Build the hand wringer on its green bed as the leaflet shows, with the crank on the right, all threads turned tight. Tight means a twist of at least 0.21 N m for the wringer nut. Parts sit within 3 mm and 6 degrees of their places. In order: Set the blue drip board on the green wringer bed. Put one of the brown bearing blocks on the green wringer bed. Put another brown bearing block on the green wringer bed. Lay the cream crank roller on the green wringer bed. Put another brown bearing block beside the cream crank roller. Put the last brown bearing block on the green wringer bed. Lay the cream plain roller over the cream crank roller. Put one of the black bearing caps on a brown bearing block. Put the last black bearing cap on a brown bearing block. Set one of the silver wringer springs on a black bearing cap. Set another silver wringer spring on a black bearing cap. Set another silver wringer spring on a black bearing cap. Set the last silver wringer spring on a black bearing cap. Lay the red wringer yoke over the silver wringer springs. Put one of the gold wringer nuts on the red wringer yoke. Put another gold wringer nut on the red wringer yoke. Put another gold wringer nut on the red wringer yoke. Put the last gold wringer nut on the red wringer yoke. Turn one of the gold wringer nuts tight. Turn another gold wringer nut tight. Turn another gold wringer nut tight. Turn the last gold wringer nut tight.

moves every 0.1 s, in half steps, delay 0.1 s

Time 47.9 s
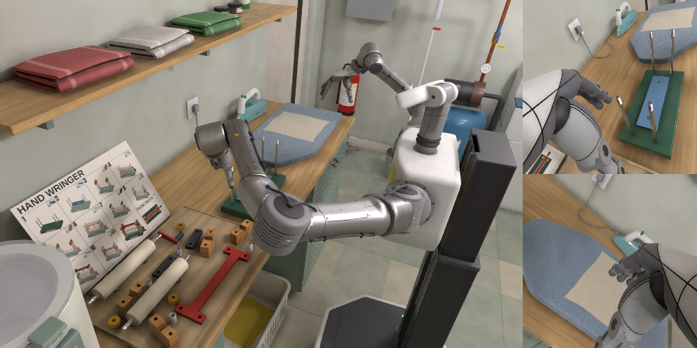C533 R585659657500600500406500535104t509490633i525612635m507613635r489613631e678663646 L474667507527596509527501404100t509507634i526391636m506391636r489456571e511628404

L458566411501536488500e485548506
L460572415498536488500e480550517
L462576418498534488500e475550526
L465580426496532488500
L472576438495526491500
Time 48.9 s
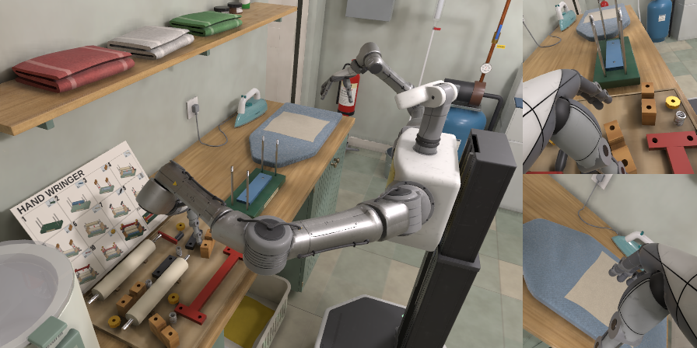C533 R584659657500600500406500535104t509490633i525612635m507613635r489613631e678663646 L460695478540591494484501401100t509507634i526391636m506391636r489456571e505647409

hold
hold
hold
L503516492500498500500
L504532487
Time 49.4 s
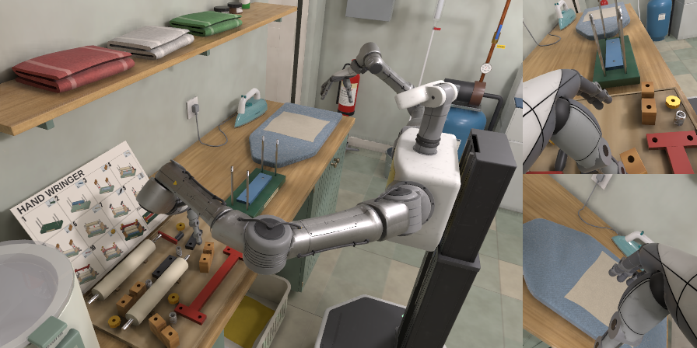C533 R584659657500600500406500535104t509490633i525612635m507613635r489613631e678663646 L460695478540591494485500401100t509507634i526391636m506391636r489456571e505647409

L502550487500498500500
L503554492e496522502
L501548497e495516507
L501534497
L502516499
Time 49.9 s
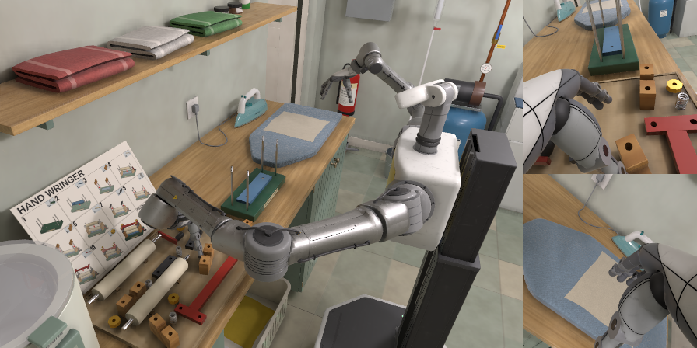C533 R584659657500600500406500535104t509490633i525612635m507613635r489613631e678663645 L460707476541591494486500401100t509507634i526391636m506391636r489456571e505652408

L504504498
hold
hold
L502496499
L502482499
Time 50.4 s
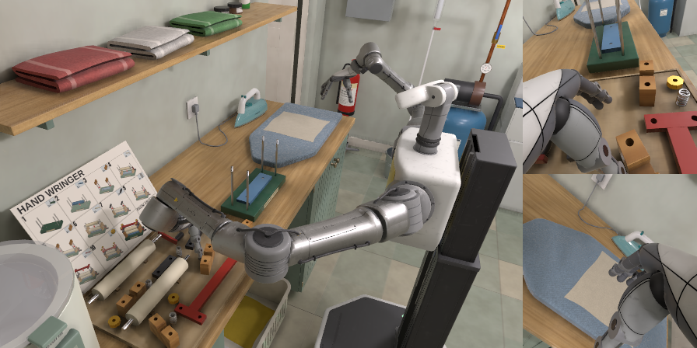C533 R585659657500600500406500535104t509490633i525612635m507613635r489613631e678663645 L460709476540591494486500401100t509507634i526391636m506391636r489456571e505653408

L502466499
L501452497
L501444497
L501450497
L502462499
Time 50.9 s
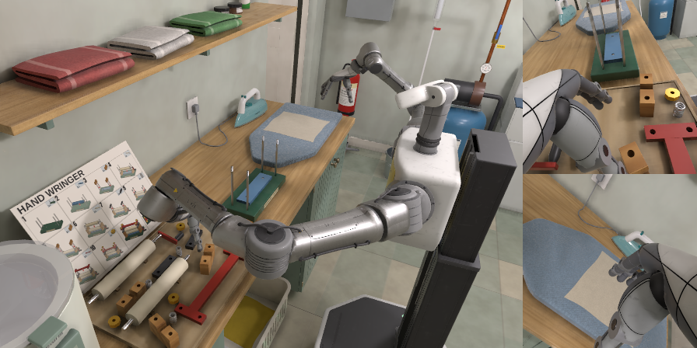C533 R585659657500600500406500535104t509490633i525612635m507613635r489613631e678663645 L460699476540591494486500401100t509507634i526391636m506391636r489456571e505649407

L502478499
hold
hold
hold
L504486487
L505474470500498500500
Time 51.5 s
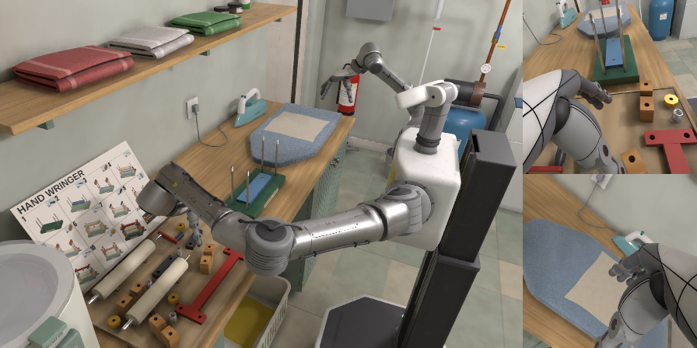C533 R584659657500600500406500535104t509490633i525612635m507613635r489613631e678663645 L460695476540591494486500401100t509507634i526391636m506391636r489456571e505647408

L506478443500496500500
L509494423500494500500e525490457
L508512433500494500500e522498464
L505522459e510506481
L502516483e503504496
